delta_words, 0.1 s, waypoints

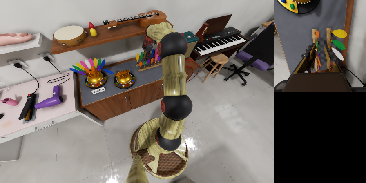R 82 624 776, -7 98 18, -37 -19 91, 30. Base. Camera 809, 0 86 51, 100 0 0

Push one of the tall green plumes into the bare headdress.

R right 0 close 30 B499499500
